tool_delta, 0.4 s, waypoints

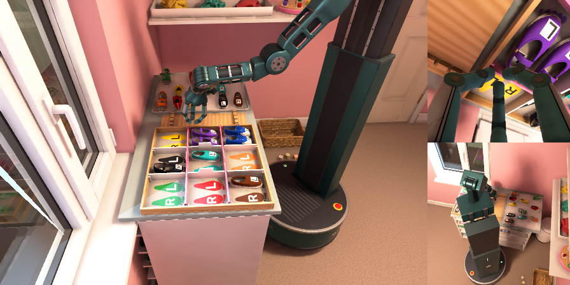R -93 677 948, -18 98 -3, 14 -1 -99, 13, tips 0 -15 152, 13 7 152, -13 7 152. Base. Camera 758, 0 65 76, 100 1 0

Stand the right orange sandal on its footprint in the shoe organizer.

R499502500500500500501t500500500i500500500m500500500 B493500474
